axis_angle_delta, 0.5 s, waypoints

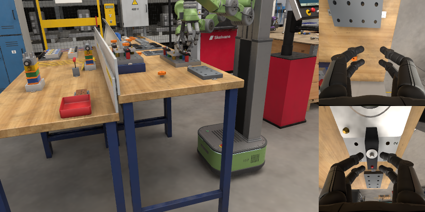R 420 74 974, 0 26 -97, -100 0 0, 37, tips 18 -26 147, 18 27 146, -18 25 146, -18 -25 146. L 528 417 1068, 0 0 -100, -1 100 0, 36, tips 19 26 147, 18 -26 147, -18 -26 147, -18 26 147. Base. Camera 993 1557 1225, -24 -90 -37, -96 27 -4

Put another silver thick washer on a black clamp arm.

right position: 0.0 0.0 2.2; rotation: -0.46 0.57 -0.68 0.1; gripper: 3.7; thumb: 0.0 0.1 0.0; index: 0.0 0.0 0.0; middle: 0.0 0.1 0.0; ring: 0.0 0.0 0.0
left position: 0.0 0.0 0.0; gripper: 3.6; thumb: 0.0 0.0 0.0; index: 0.0 0.0 0.0; middle: 0.0 0.0 0.0; ring: 0.0 0.0 0.0
